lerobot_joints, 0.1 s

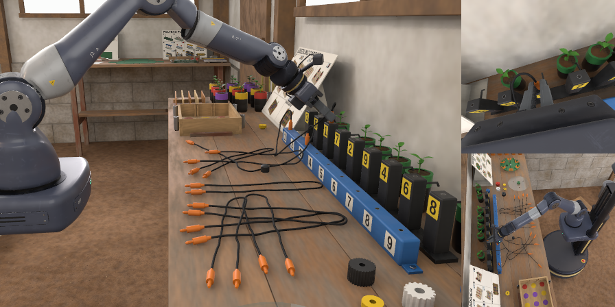R joints -17 58 54 -31 24 40, 794 176 125, 75 1 -67, 1 -100 0, 11. Torso joints 484. Base. Camera 391 -924 373, 12 95 -30, 99 -12 0
{"j1.pos": -17.0, "j2.pos": 57.8, "j3.pos": 54.1, "j4.pos": -31.0, "j5.pos": 24.1, "j6.pos": 40.0, "grip.pos": 10, "t1.pos": 484.4, "forward.pos": 0.0, "left.pos": 0.0, "turn_left.pos": 0.0}

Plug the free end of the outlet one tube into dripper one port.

{"j1.pos": -17.0, "j2.pos": 57.8, "j3.pos": 54.1, "j4.pos": -31.0, "j5.pos": 24.2, "j6.pos": 39.9, "grip.pos": 23, "t1.pos": 484.4, "forward.pos": 0.0, "left.pos": -0.1, "turn_left.pos": 0.0}
